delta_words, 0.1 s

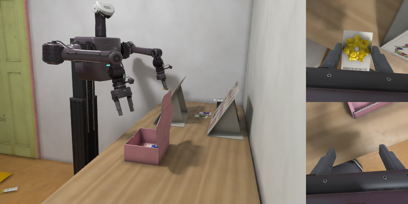R -133 351 1288, 26 95 -17, -54 0 -84, 85. L 105 352 2032, 31 95 3, 11 -1 -99, 57. Base. Camera 503, 0 23 97, 100 -2 0

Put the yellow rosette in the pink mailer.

R right 0 L right 0 tipaway 0 close 2 B501485504
